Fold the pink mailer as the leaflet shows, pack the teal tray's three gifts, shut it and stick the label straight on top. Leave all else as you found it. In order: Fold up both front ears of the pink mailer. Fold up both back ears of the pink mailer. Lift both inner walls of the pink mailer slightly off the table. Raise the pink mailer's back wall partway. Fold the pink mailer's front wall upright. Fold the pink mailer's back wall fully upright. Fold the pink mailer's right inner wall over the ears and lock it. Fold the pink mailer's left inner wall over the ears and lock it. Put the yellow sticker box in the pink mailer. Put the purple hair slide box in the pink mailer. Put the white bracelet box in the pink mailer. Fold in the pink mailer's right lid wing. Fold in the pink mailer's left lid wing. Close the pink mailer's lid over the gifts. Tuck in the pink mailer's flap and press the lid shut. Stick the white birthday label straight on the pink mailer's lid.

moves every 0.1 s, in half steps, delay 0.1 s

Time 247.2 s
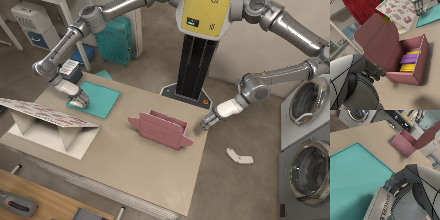C557 R394710400500600494596498471074t511505634i525595636m507596635r489596632e417634474 L568685360487599495590514540104t509510633i525388635m506387635r489387632e679621403

Rt501516500
Rt501516500
R507494500t501516500
R529474495t501516500
R554456490t501516500
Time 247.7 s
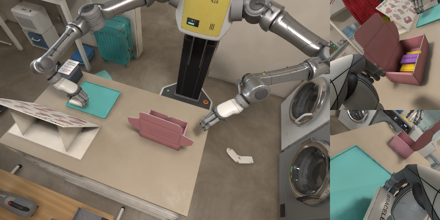C557 R395708400500600494596498470074t511505634i525595636m507596635r489596632e416633476 L568685360487599495590514540104t509510633i525388635m506387635r489387632e679621403

R578460486t501516500
R593474481500502500500t501516500
R598484480t501516500e494494513
R599484478499502497500t501516500e497492508
R598484477499502497500t501516500e500494496
